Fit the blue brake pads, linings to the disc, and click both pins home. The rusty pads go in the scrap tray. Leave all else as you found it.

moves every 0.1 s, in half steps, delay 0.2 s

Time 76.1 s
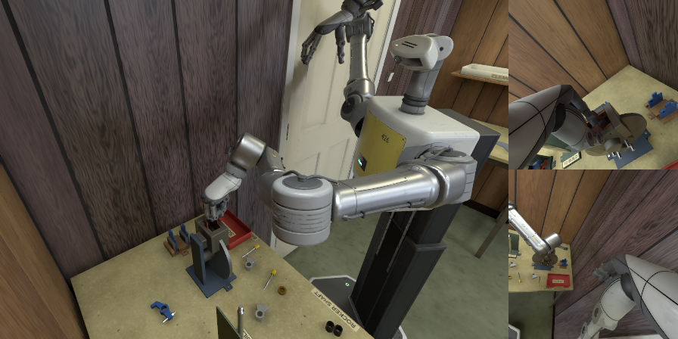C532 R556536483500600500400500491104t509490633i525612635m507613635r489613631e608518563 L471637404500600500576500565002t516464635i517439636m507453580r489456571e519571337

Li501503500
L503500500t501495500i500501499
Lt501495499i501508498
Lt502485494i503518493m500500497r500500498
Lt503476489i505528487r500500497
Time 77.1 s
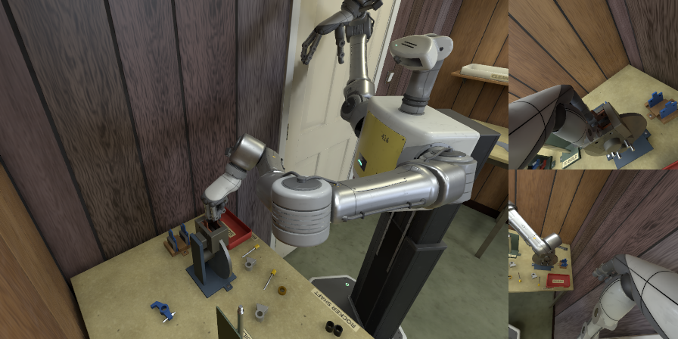C532 R556536483500600500400500491104t509490633i525612635m507613635r489613631e608518563 L471638404500600500576500565000t517457634i518443636m507453575r489456567e519572337

L503492500t503473488m500500497r500499497
L503478500t503473488m500500497r500499497
L503460500t503473488m500500497r500499497
L504448499t503473488m500500497
L504440499t503473487m500499498r500499498
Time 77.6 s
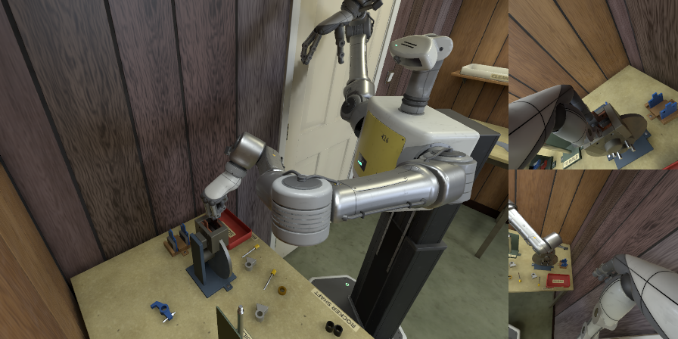C532 R556536483500600500400500491104t509490633i525612635m507613635r489613631e608518563 L471634404500600500576500565000t517458634i518443636m507453570r489455562e519570337

L504428499t503473487m500499498r500499499e507442502
L499426511500504503500t503473487m500499499e506422516
L491438541497510511500t503473488e497440535
L484464571493518519500t503473488e483476561
L478496595490524528500t503473488e472508579
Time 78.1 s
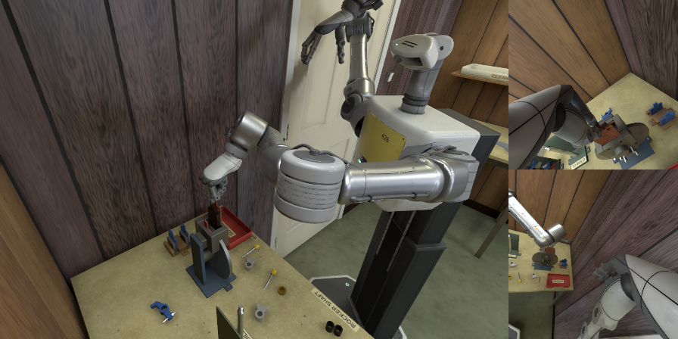C532 R556536483500600500400500491104t509490633i525612635m507613635r489613631e608517563 L470618408496600499578503562000t517457634i518443636m507452568r489454560e520556340

L482524605489530532500t503473488e470524583
L494556600490534536500t503473488e473540578
L504578588490534539500t503473488
L513594577490534539500t503473488
L516602572490534539500t503473488e484578569
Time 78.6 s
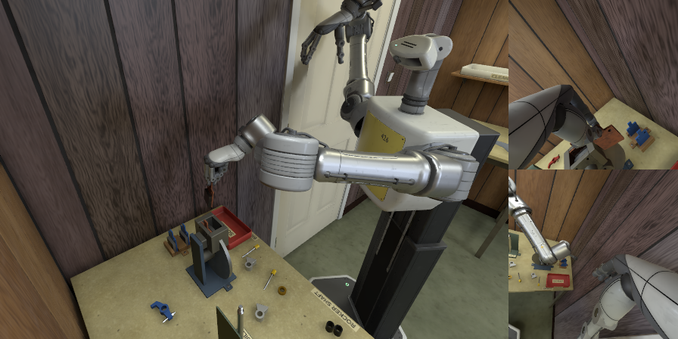C532 R556537484500600500400500491104t509490633i525612635m507613635r489613631e608518562 L466627433468594494586532539000t517457634i518443636m507452568r489454560e514563360

L518608570490536539500t503473488e489588572
L518610570490536539500t503473488e498600569
L518610570490536539500t503473488e505606568
L517608566490534536500t503473488e516630550
L513600553491528529500t503473488e526642523
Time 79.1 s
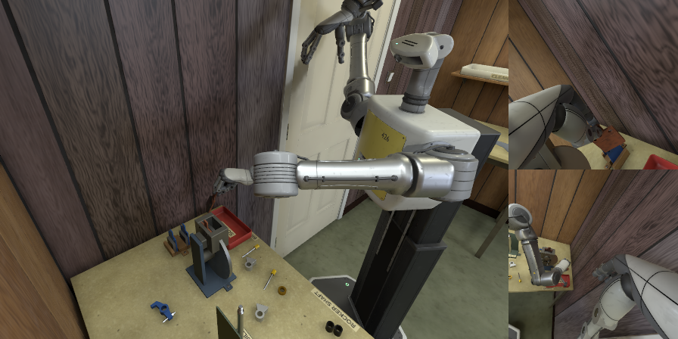C532 R556536484500600500400500491104t509490633i525612635m507613635r489613631e608517563 L468653452437578499577563508000t517457634i518443636m507452568r489454560e512585379

L512588535495520521500t503473488e532634503
L508574515t503473488e530600497
L506556503501506504500t503473488e523566495
L503544497t503473488e520554495
L503534497t503473488e519548491
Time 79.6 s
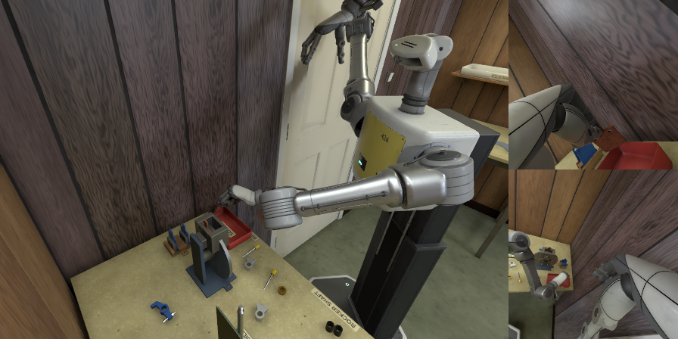C532 R556536483500600500400500491104t509490633i525612635m507613635r489613631e608517562 L469674461426567505567574495000t517457634i518443636m507452568r489454560e518613382

L503518497t503473488
Lt503473488
Lt503473488
Lt503473488
Lt502483494i503519493
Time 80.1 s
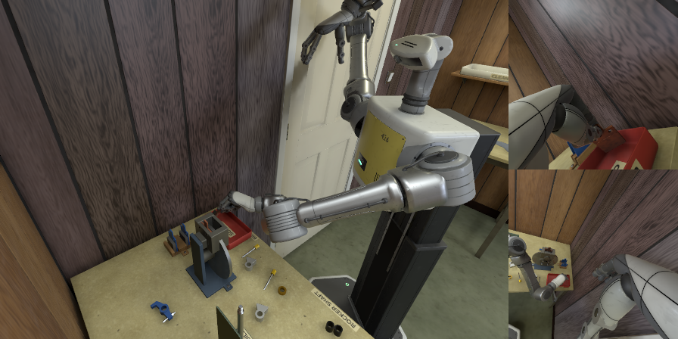C532 R556536483500600500400500491104t509490633i525612635m507613635r489613631e608517562 L469679461426567506567574494000t517457634i518443636m507452568r489454560e521619380

Lt500497499i500503499
L503494497t500501500i501500500
Li500499500
L503494497i501500500
L501494499t500499499i500499499
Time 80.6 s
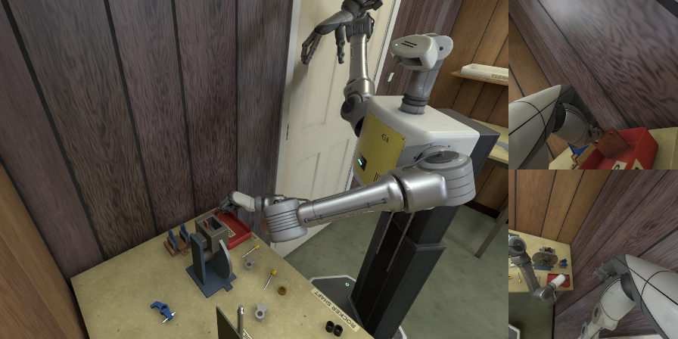C532 R556536483500600500400500491104t509490633i525612635m507613635r489613631e608517562 L469678460426567506567574494000t517461635i518441636m507452568r489454560e521619380

L504488499t500502499i500496499
L509474498t499507499i499491498m500500502r500502504
L509458495501496499500t499508500i498490499m500501508r500503507
L499444487503492492500t499505500i498494500m500501505r500502508e485468487
L481444476505482482500i499499501m500501508r500501506e485464481
